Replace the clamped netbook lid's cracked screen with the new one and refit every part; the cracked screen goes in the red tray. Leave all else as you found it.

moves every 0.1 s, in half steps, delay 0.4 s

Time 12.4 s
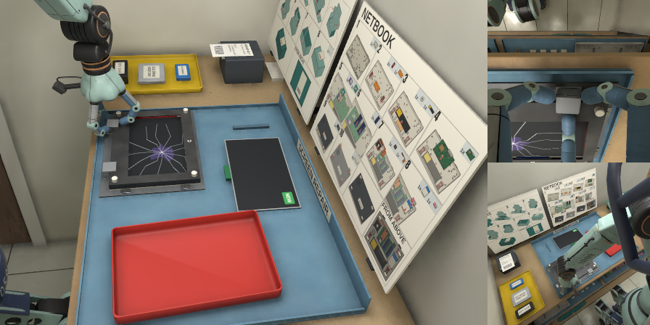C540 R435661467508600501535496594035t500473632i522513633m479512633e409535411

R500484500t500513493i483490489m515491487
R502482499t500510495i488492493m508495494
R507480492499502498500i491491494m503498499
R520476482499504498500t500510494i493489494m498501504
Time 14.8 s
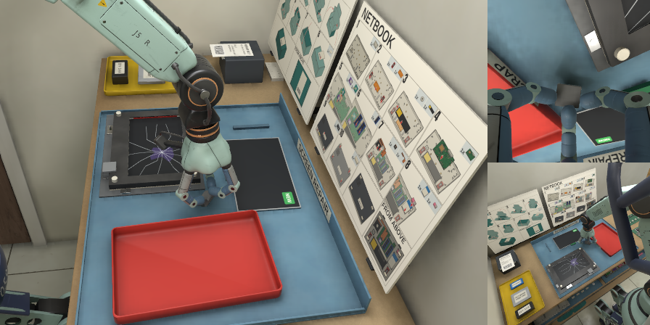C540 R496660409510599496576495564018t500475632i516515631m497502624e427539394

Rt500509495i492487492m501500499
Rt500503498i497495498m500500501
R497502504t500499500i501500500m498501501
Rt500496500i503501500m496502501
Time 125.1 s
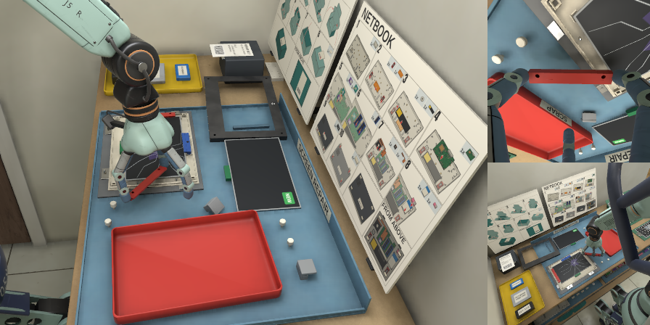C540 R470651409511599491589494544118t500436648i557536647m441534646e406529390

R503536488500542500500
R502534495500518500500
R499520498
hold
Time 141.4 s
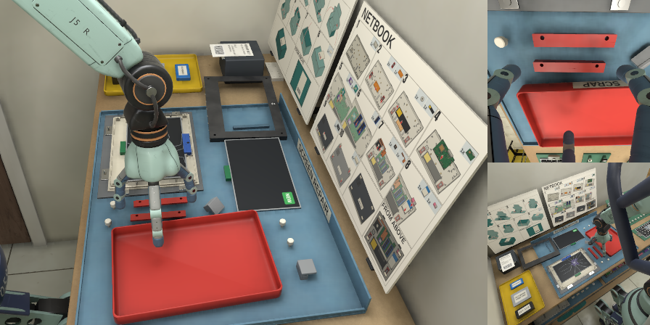C540 R471653393503599486594493467134t500425647i564538647m435537647e410530388

R480500545502416504500t500504500i490494500m510494500
R480500545502414504500t500506500i490494500m510494500
R480498547502414504500t500508499i490494497m510494497
R480500545500416504500t500509500i490494494m510494494
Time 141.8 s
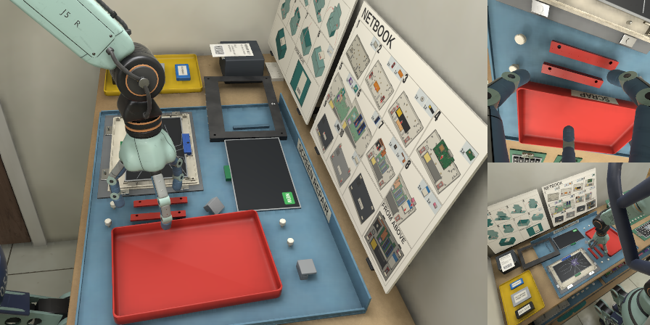C540 R469651398506599489600495503107t500437647i553531647m447530647e406529388

R480500545500414504500t500509500i490494490m511494490
R481500544498414505500t500509499i495497494m505497494
R482500546498414505500t500511493i497498494m504498494
R482500546497414504500t500512490
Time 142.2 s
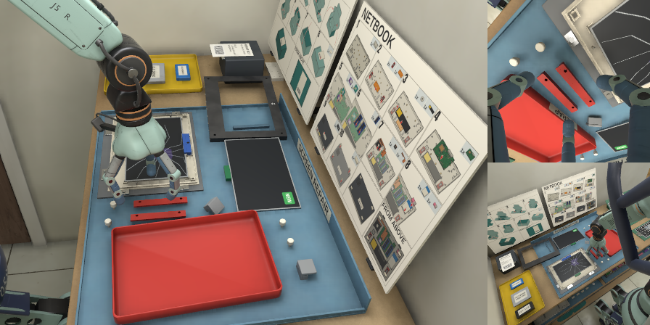C540 R465651408508600495579497562084t500444647i540523646m459523646e403528388

R480500545497414504500t500511494i494497496m506497496
R480500545497414504500t500516498i482490491m518490491
R480500547496414502500t500499501i501500500m499501500
R480500547496414502500t500500497i501501501m499501501
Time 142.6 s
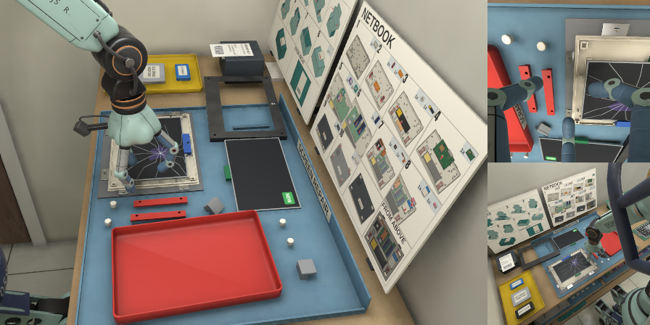C540 R461651418506600499525500597061t500456645i531518637m469518637e403528389

R480500547496416502500t500494497i510506504m490506504
R480500547497416499500t500498497
R480500547497414499500
R480500545497412499500
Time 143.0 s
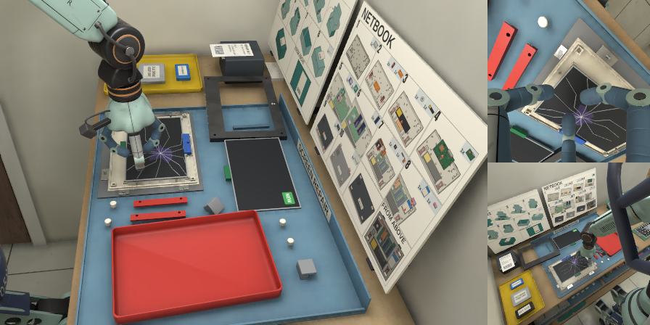C540 R457651429505600500461502592034t500471639i520512631m480511631e404528391

R480502545496414497500
R481506544496420497500
R484510541498426496500
R490524525499452498500
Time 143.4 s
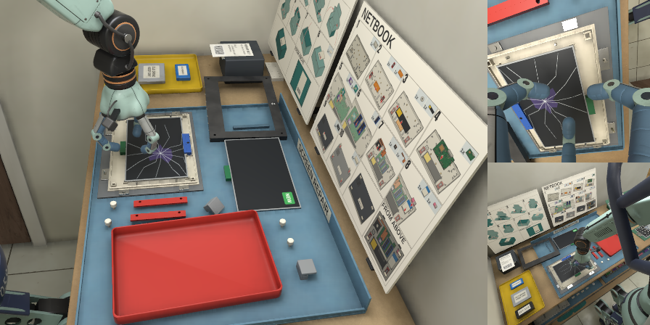C540 R452651439505600500414504551052t500466636i529517635m471517635e405529394

R494536510500480500500
R499526503
hold
hold
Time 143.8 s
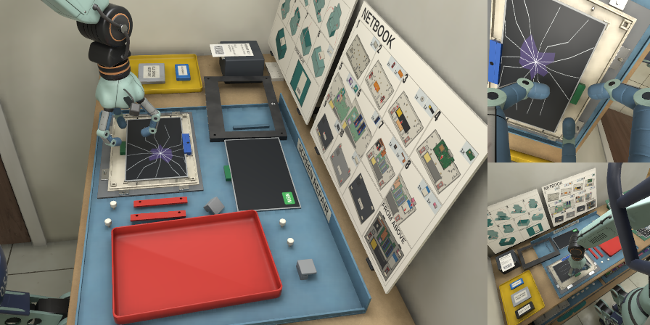C540 R449652448507600500401507492053t500465636i530517635m470517635e406530397

hold
R501510497
R501520497
R501522497500502500500
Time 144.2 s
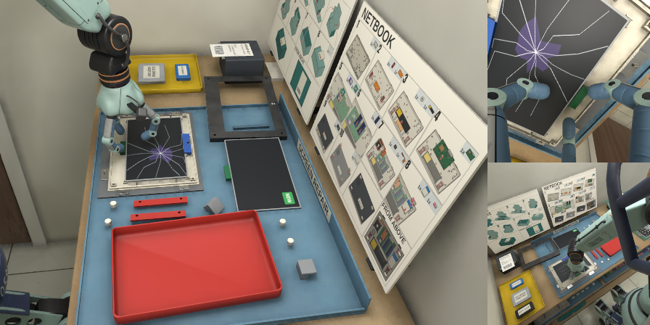C540 R448657450507600501402507483053t500465636i530517635m470517635e409532401

R500518500
R500510500
hold
hold
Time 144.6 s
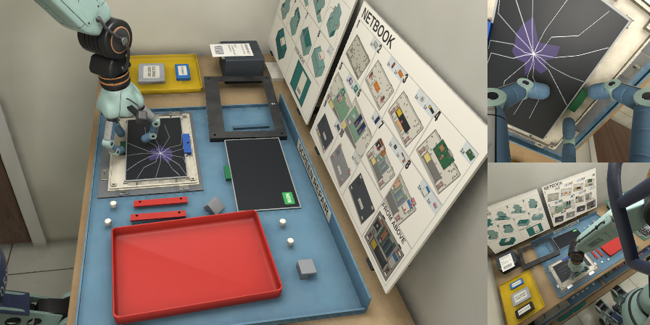C540 R448658449507600501402507483053t500465636i530517635m470517635e410532401

R500502500t500506497i495497498m504497498
R500504500t500507497
R500504500
R500504500t500501499m499501500
hold
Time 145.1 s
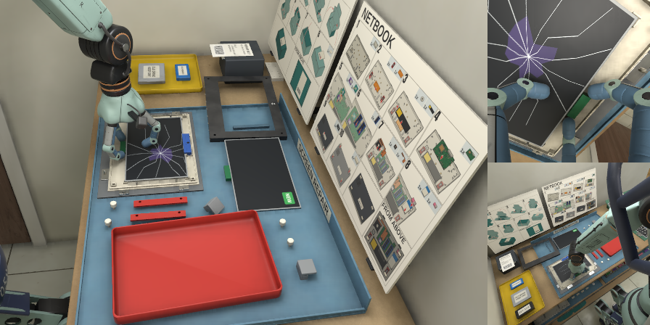C540 R448661449507600501402507484053t500465636i530517635m470517635e411533403

hold
Rt500497501i497499499m501500500
Rt500502499i492495495m508496496
Rt500508497i485492492m515492493
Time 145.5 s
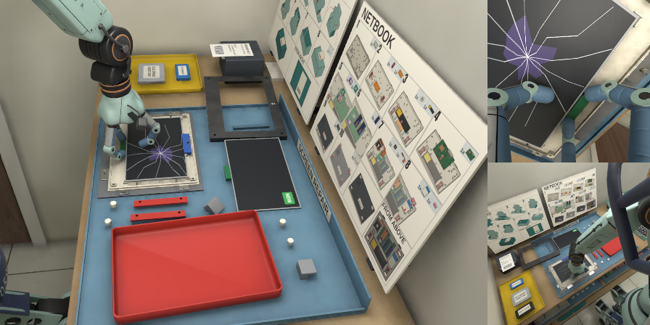C540 R448662449507600501402507484044t500472633i526515633m473515633e411533403

Rt500512494i481489488m519490489
Rt500509496
Rt500504498
Rt500500501i482492489
hold
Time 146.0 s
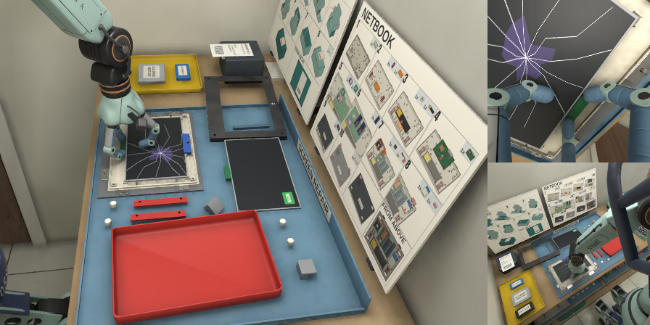C540 R448662449507600501402507484042t500473632i525514632m473515633e411533403

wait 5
Rt500500499
hold
hold
hold
Rt500500501
hold
hold
hold
R503494501503500501500t500500499
R500486500504500503500
R499476498
R499468498501500502500
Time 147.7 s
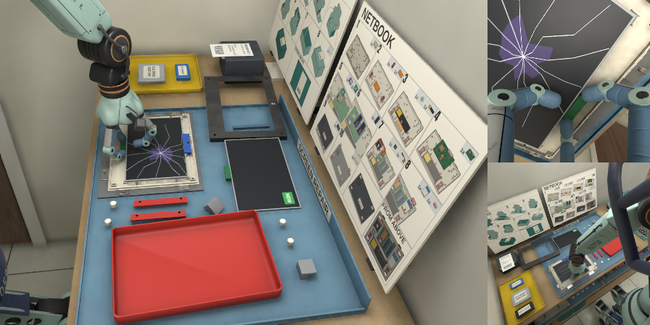C540 R447662449507600501402507484035t500481629i525512632m473512633e411533403

R503454501t500500501
R510440502
R526428503m518497491
R543420506
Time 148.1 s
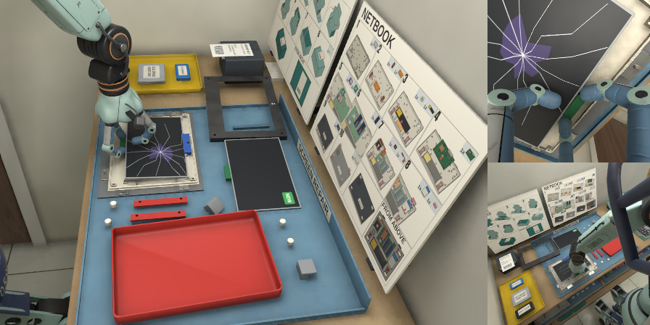C540 R447660449505600502401506484034t500481628i525509632m472510632e410532401

R559422512t500500499
R568428512
R570424511
R564422505499502498500
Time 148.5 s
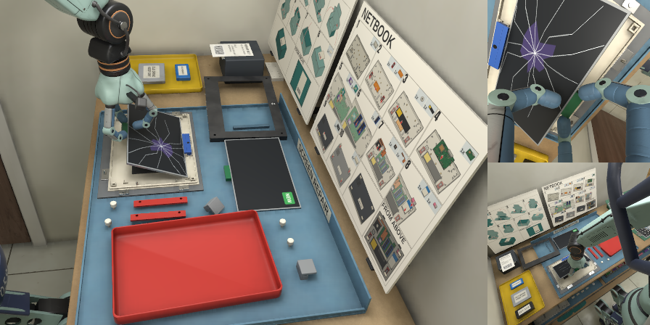C540 R449648449505600503401505484033t500481629i525507631m473508632e405529396

R556436473499516498500
R545458436500530500500t500500501
R536478408500540500500
R529492393500546500500
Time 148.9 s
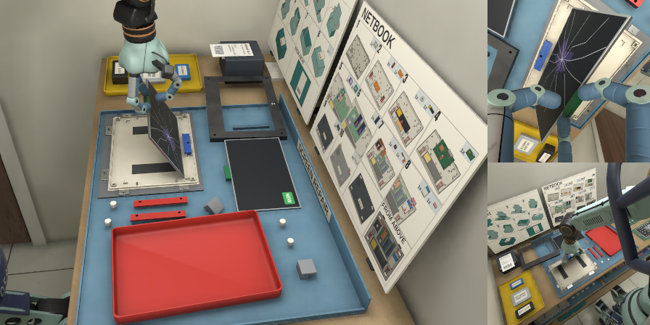C540 R463631451504600503401505484033t500481628i525506631m473508632e406529395

R525500390500548500500
R527500390497548499500
R526500388497548499500
R526500388498548501500
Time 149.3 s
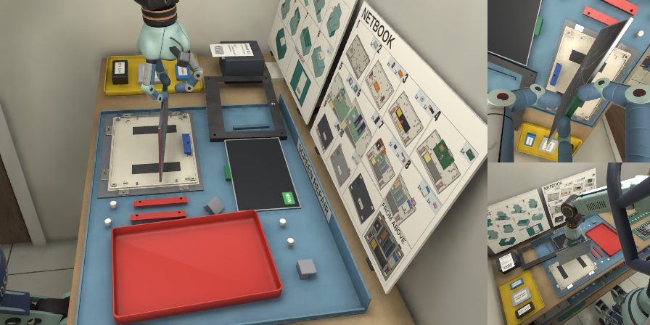C540 R473621439505600502400505504033t500481629i525506631m473508632e404528391

R527500390498548501500
R529500389497548499500
R526500388497548499500
R526502388498550501500
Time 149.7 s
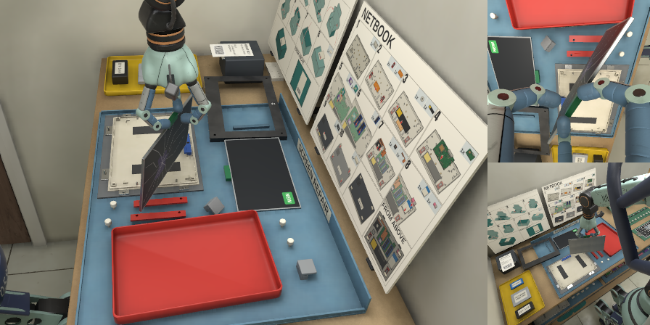C540 R479621415505600500408505539033t500481629i524506631m473508632e400527387

R527502390498550501500
R529502389497548499500
R527502390497546499500
R525500395498546501500
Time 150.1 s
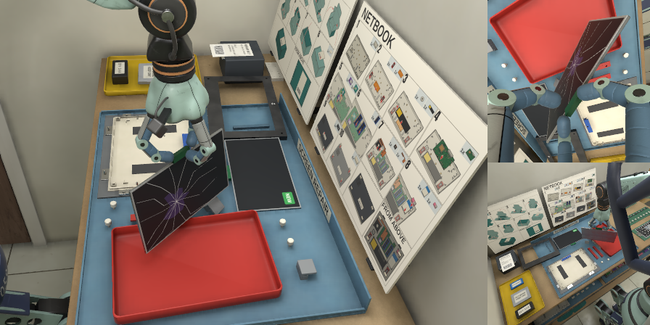C540 R484621391505600498428504569033t500481629i524506631m473508632e401527385

R519500415498538501500
R515500438497526499500
R507500468497514499500
hold
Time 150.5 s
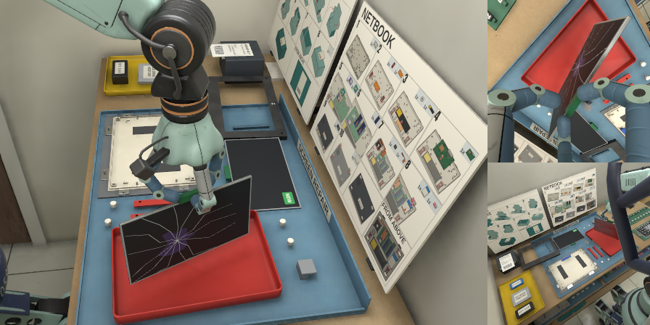C540 R490621367503600497457504590033t500481629i524506631m473508632e408529383

R500500500500500500500
hold
hold
hold
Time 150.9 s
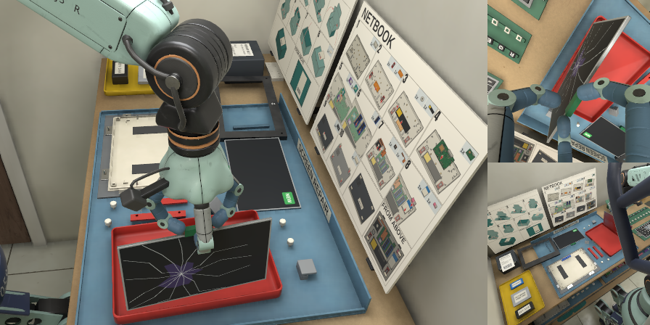C540 R493621353502600496477505597033t500481629i524506631m473508632e413531380

hold
hold
hold
hold
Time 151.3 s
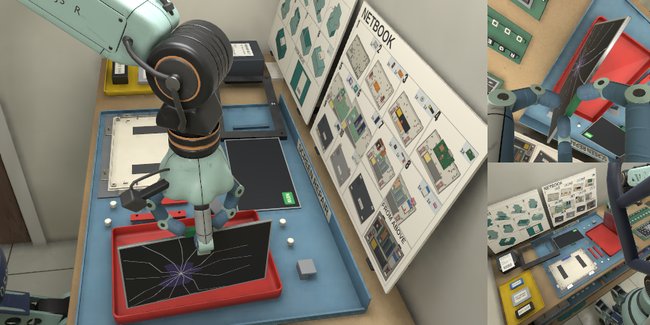C540 R493621353502600496477505597033t500481629i524506631m473508632e413531380

hold
hold
hold
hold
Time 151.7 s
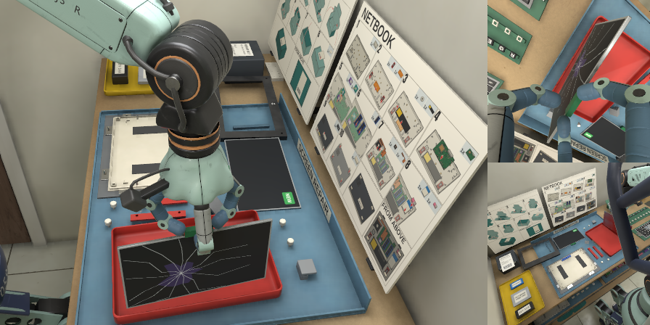C540 R493621353502600496477505597033t500481629i524506631m473508632e413531380

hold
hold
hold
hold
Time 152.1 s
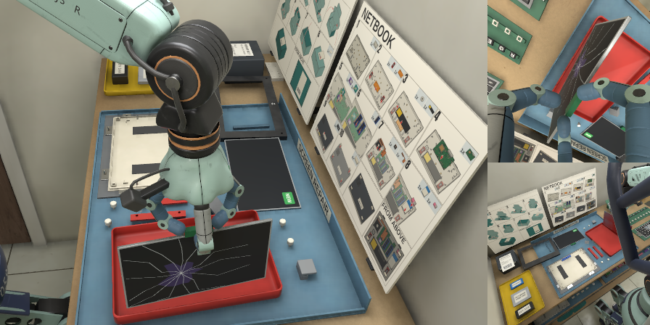C540 R493621353502600496477505597033t500481629i524506631m473508632e413531380

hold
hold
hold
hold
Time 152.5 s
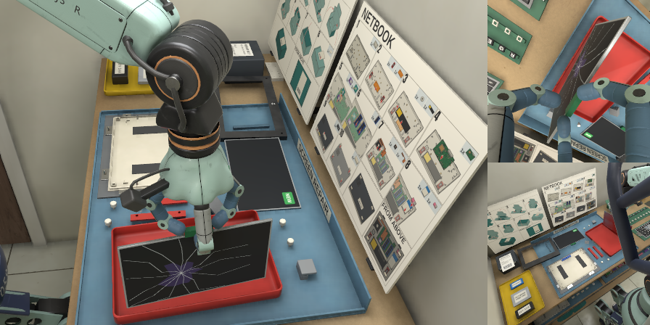C540 R493621353502600496477505597033t500481629i524506631m473508632e413531380

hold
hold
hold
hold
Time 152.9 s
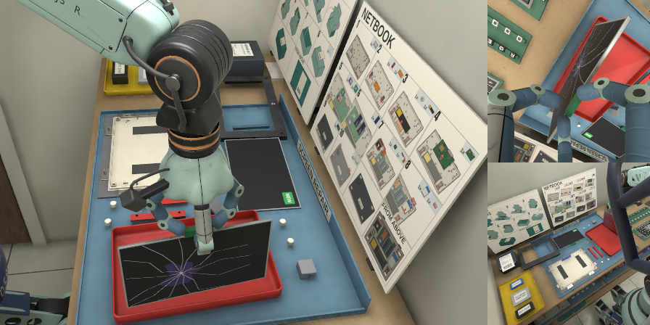C540 R493621353502600496477505597033t500481629i524506631m473508632e413531380

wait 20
R500502500500502500500
R502518499499508498500
R501536497499514498500
R501538502501510497500
R498530514501504497500
